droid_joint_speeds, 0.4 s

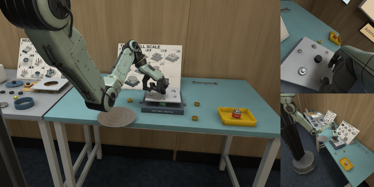R joints -39 27 90 -40 -111 73, 593 261 937, 0 0 -100, 64 -77 0, 20, tips 22 29 130, 23 84 130, 8 52 89, -13 48 80. Torso joints 675. Base. Camera 19 -536 1405, 47 77 -44, 86 -52 0

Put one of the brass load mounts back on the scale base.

[0.35, 0.22, -0.30, 0.07, 0.29, -0.23, 0.80, 0.000, -0.002, -0.003, 0.000, 0.000, 0.000, 0.000, 0.000, 0.000, 0.000, 0.000, 0.000, 0.000, 0.000, 0.000, 0.000]
